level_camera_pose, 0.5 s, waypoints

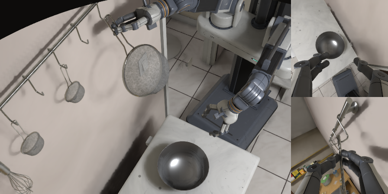R -145 759 724, -80 -13 -59, -57 48 67, 0, tips 0 -6 144, 12 10 146, -12 10 146. L 161 1220 619, -51 86 -3, -41 -22 88, 60, tips 0 44 146, 12 -33 147, -12 -33 147. Camera 1603, -7 85 53, 100 8 0
R464690431420487441443548567000t500500500i500500500m500500500 L540805405449586497459478588060t500500500i500500500m500500500

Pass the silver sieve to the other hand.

R469687428422485440440545566000t500526484i500480490m500479489 L541803404427568503482477596031t500482499i500512499m500512499
